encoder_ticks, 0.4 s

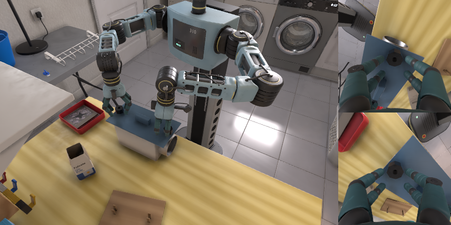R joints 88 9 -82 67 -96 91 91, 544 5 159, 5 6 -100, -84 54 0, 42, tips 19 -29 131, 19 29 131, -19 29 131, -19 -29 131. L joints 87 54 -82 105 90 -91 -91, 480 208 159, 5 -6 -100, 79 61 0, 42, tips 18 29 132, 19 -29 131, -19 -29 131, -19 29 131. Torso joints 766. Base. Camera 842 609 756, -50 -51 -69, -71 71 -1
3045,2149,1115,2812,961,3088,3079,42,19,-29,131,19,29,131,-19,29,131,-19,-29,131,3036,2660,1113,3247,3067,1013,1014,42,18,29,132,19,-29,131,-19,-29,131,-19,29,131,766,0,0,2048

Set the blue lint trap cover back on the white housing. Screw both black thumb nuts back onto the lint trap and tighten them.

3047,2147,1115,2809,1010,3119,2366,42,19,-29,130,19,29,131,-19,28,131,-19,-29,131,3035,2661,1117,3249,3018,984,1728,42,18,29,132,19,-29,131,-19,-29,131,-19,29,131,765,0,0,2048
